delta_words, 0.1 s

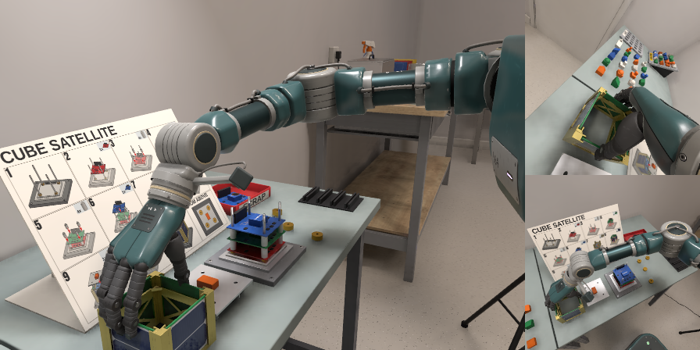R -146 344 489, -1 100 0, -49 0 -87, 96, tips 14 -12 123, 21 99 125, 5 100 126, -12 100 121, -28 96 106. Base. Camera 420, 0 31 95, 100 1 0

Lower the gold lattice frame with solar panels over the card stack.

R left 1 up 24 tipaway 0 close 14t498557496i499461499m500477499r501487501l500499500 B500500500
